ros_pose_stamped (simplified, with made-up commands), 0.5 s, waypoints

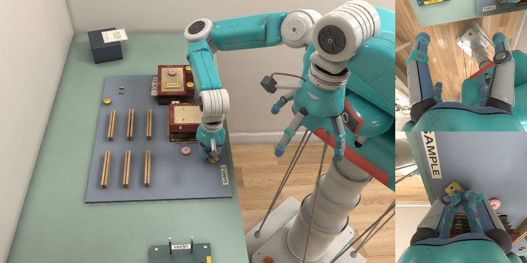R 316 -311 26, 1 0 -100, 14 -99 0, 0, tips 0 -5 124, 8 0 124, 0 5 124, -9 0 124. L 352 -35 396, 0 0 -100, 0 -100 0, 126, tips 0 73 123, 73 0 123, 0 -73 123, -73 0 123. Base. Camera 797 151 883, -45 -48 -75, -76 65 3
right_pose: {position: {x: 0.3159, y: -0.3109, z: 0.0260}, orientation: {x: 0.997, y: 0.071, z: 0.003, w: 0.002}}
right_gripper: {position: 0.0000}
right_thumb: {thumb_x: 0.0000, thumb_y: -0.0050, thumb_z: 0.1238}
right_index: {index_x: 0.0084, index_y: 0.0000, index_z: 0.1238}
right_middle: {middle_x: 0.0000, middle_y: 0.0055, middle_z: 0.1239}
right_ring: {ring_x: -0.0086, ring_y: 0.0000, ring_z: 0.1237}
left_pose: {position: {x: 0.3516, y: -0.0354, z: 0.3965}, orientation: {x: 1.000, y: 0.000, z: -0.001, w: 0.001}}
left_gripper: {position: 0.1261}
left_thumb: {thumb_x: 0.0000, thumb_y: 0.0727, thumb_z: 0.1231}
left_index: {index_x: 0.0728, index_y: 0.0000, index_z: 0.1231}
left_middle: {middle_x: 0.0000, middle_y: -0.0728, middle_z: 0.1231}
left_ring: {ring_x: -0.0728, ring_y: 0.0000, ring_z: 0.1231}
base: {forward: 0.0000, left: 0.0000, turn_left: 0.000}

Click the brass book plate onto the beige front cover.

right_pose: {position: {x: 0.3276, y: -0.3072, z: 0.0238}, orientation: {x: 0.997, y: 0.071, z: 0.001, w: 0.000}}
right_gripper: {position: 0.0001}
right_thumb: {thumb_x: 0.0000, thumb_y: 0.0031, thumb_z: 0.1197}
right_index: {index_x: -0.0033, index_y: 0.0000, index_z: 0.1178}
right_middle: {middle_x: 0.0000, middle_y: -0.0055, middle_z: 0.1179}
right_ring: {ring_x: 0.0014, ring_y: 0.0000, ring_z: 0.1187}
left_pose: {position: {x: 0.3518, y: -0.0357, z: 0.3965}, orientation: {x: 1.000, y: 0.000, z: -0.001, w: 0.000}}
